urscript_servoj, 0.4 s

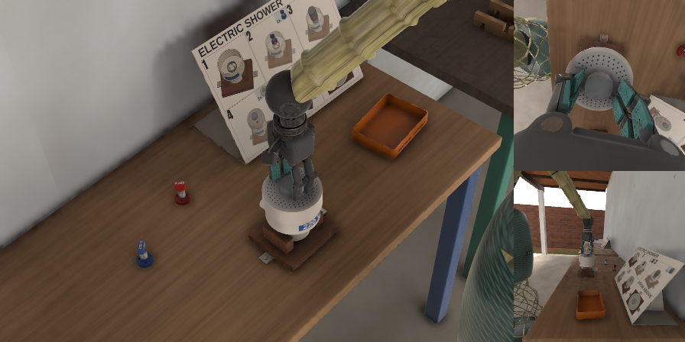R joints 153 -5 36 112 -17 -44 142, 589 96 186, 0 0 -100, 99 -10 0, 60. Torso joints 545. Camera -161 826 1388, 51 -43 -75, -69 -72 -5
servoj([2.6649, -0.0825, 0.6197, 1.9538, -0.2978, -0.7699, 2.4809])
rq_move(119)
set_torso([0.545])

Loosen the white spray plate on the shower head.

servoj([2.6699, -0.1063, 0.6022, 1.9641, -0.2736, -0.7387, 2.5587])
